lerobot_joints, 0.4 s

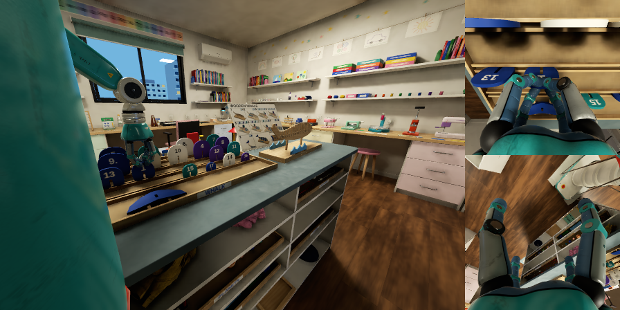R joints 123 68 -89 110 -54 91 156, 371 -196 1179, 0 0 -100, 0 100 0, 126, tips 0 -73 123, 72 0 123, 0 72 123, -72 0 123. L joints 63 127 -101 113 -74 52 36, 199 625 915, 0 0 -100, 70 71 0, 5, tips 0 5 122, 7 0 118, 0 -14 121, -14 0 121. Torso joints 449. Base. Head 52 17. Camera 134 73 1087, 59 75 -30, 78 -62 0
{"right_j1.pos": 122.9, "right_j2.pos": 67.5, "right_j3.pos": -88.7, "right_j4.pos": 110.4, "right_j5.pos": -53.9, "right_j6.pos": 90.6, "right_j7.pos": 155.9, "right_grip.pos": 100, "right_thumb_x.pos": 0.0, "right_thumb_y.pos": -72.6, "right_thumb_z.pos": 123.2, "right_index_x.pos": 72.4, "right_index_y.pos": 0.0, "right_index_z.pos": 123.3, "right_middle_x.pos": 0.0, "right_middle_y.pos": 72.4, "right_middle_z.pos": 123.3, "right_ring_x.pos": -72.4, "right_ring_y.pos": 0.0, "right_ring_z.pos": 123.3, "left_j1.pos": 62.9, "left_j2.pos": 127.2, "left_j3.pos": -100.8, "left_j4.pos": 112.7, "left_j5.pos": -74.1, "left_j6.pos": 52.3, "left_j7.pos": 36.1, "left_grip.pos": 4, "left_thumb_x.pos": 0.0, "left_thumb_y.pos": 4.9, "left_thumb_z.pos": 121.8, "left_index_x.pos": 7.1, "left_index_y.pos": 0.0, "left_index_z.pos": 118.1, "left_middle_x.pos": 0.0, "left_middle_y.pos": -14.0, "left_middle_z.pos": 121.1, "left_ring_x.pos": -14.3, "left_ring_y.pos": 0.0, "left_ring_z.pos": 121.3, "t1.pos": 449.2, "forward.pos": 0.0, "left.pos": 0.0, "turn_left.pos": 0.0, "pan.pos": 51.6, "tilt.pos": 17.3}

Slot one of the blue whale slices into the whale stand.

{"right_j1.pos": 122.9, "right_j2.pos": 67.5, "right_j3.pos": -88.8, "right_j4.pos": 110.3, "right_j5.pos": -53.9, "right_j6.pos": 90.6, "right_j7.pos": 155.9, "right_grip.pos": 100, "right_thumb_x.pos": 0.0, "right_thumb_y.pos": -72.5, "right_thumb_z.pos": 123.2, "right_index_x.pos": 72.3, "right_index_y.pos": 0.0, "right_index_z.pos": 123.3, "right_middle_x.pos": 0.0, "right_middle_y.pos": 72.3, "right_middle_z.pos": 123.3, "right_ring_x.pos": -72.3, "right_ring_y.pos": 0.0, "right_ring_z.pos": 123.3, "left_j1.pos": 64.6, "left_j2.pos": 128.2, "left_j3.pos": -91.3, "left_j4.pos": 111.8, "left_j5.pos": -71.4, "left_j6.pos": 63.0, "left_j7.pos": 40.5, "left_grip.pos": 0, "left_thumb_x.pos": 0.0, "left_thumb_y.pos": -11.1, "left_thumb_z.pos": 111.5, "left_index_x.pos": -6.0, "left_index_y.pos": 0.0, "left_index_z.pos": 109.3, "left_middle_x.pos": 1.0, "left_middle_y.pos": 4.1, "left_middle_z.pos": 111.0, "left_ring_x.pos": 5.6, "left_ring_y.pos": 3.0, "left_ring_z.pos": 110.3, "t1.pos": 449.2, "forward.pos": -0.2, "left.pos": 0.0, "turn_left.pos": 0.0, "pan.pos": 51.6, "tilt.pos": 17.3}
